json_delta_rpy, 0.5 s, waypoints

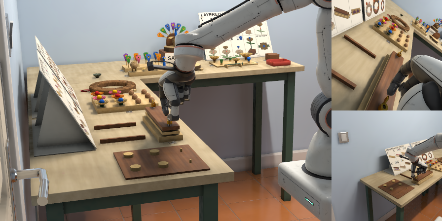R 487 -279 69, 3 -5 -100, 0 -100 5, 23, tips 25 36 155, 24 97 157, 9 64 89, -14 61 79, -31 59 72. Base. Camera 905 1393 562, -23 -94 -26, -97 24 -3

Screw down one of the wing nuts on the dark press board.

{"arm": {"position": {"x": -0.9, "y": -0.8, "z": 0.3}, "rotation": {"roll": 0.0, "pitch": 0.2, "yaw": 0.0}, "grip": 0.20, "thumb": {"thumb_x": -0.8, "thumb_y": -2.9, "thumb_z": -1.0}, "index": {"index_x": -0.8, "index_y": 2.5, "index_z": -1.0}, "middle": {"middle_x": 0.0, "middle_y": -1.1, "middle_z": 15.0}, "ring": {"ring_x": 0.1, "ring_y": -3.1, "ring_z": 12.0}, "little": {"little_x": 0.7, "little_y": -3.2, "little_z": 8.8}}, "base": {"forward": -0.2, "left": 0.0, "turn_left": 0.0}}
